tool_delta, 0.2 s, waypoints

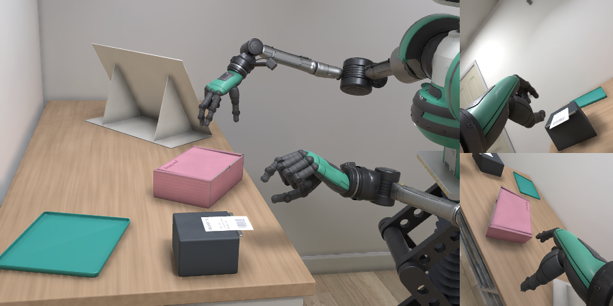R -6 415 1541, -6 100 -4, -73 -7 -68, 96, tips 15 -13 123, 24 106 124, 6 106 126, -10 40 67, -21 39 60. L 99 396 999, -86 47 -20, 46 88 8, 18, tips 15 -24 124, 16 -70 125, 6 -43 75, -10 -40 67, -21 -39 60. Base. Camera 1403, 1 31 95, 100 -5 0

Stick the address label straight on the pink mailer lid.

R500500500t500500500i500499500r500501499l500500499 L500517510500500500501t500500500i500500500m500500500r500500500l500500500 B500500500
